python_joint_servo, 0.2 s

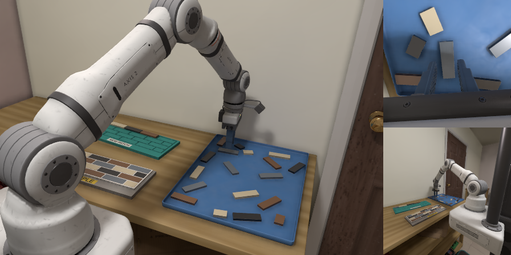R joints 13 54 75 0 51 71, 700 -150 44, 0 0 -100, -100 -10 0, 31. Torso joints 548. Base. Camera -263 -399 549, 84 34 -42, 39 -92 4
arm.servo_j([0.231, 0.945, 1.311, 0.003, 0.886, 1.240])
arm.gripper.move(0.031)
torso.move(0.548)
base.move(0.000, 0.000, 0.000)

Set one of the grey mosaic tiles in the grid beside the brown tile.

arm.servo_j([0.228, 0.941, 1.319, -0.006, 0.874, 1.249])
base.move(0.000, 0.000, 0.001)
